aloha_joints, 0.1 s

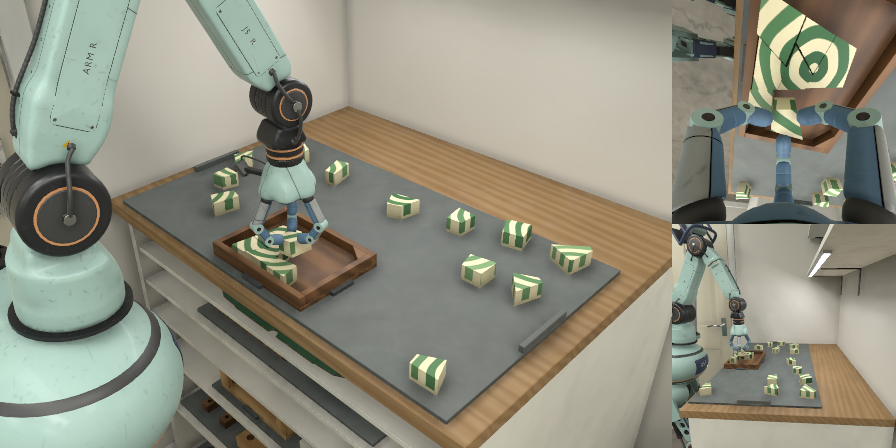R joints 8 14 134 0 27 6, 335 -51 962, 0 -1 -100, 97 -24 0, 29, tips 0 -22 132, 21 12 133, -19 10 131. Torso joints 313. Base. Camera -277 -825 1592, 58 63 -52, 72 -69 -3
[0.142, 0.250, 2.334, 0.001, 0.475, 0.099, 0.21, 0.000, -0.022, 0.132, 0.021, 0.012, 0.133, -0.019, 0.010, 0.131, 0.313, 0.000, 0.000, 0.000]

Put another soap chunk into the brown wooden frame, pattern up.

[0.138, 0.254, 2.333, 0.016, 0.473, 0.085, 0.10, 0.000, -0.016, 0.128, 0.011, 0.006, 0.126, -0.013, 0.007, 0.128, 0.313, 0.000, 0.000, 0.000]
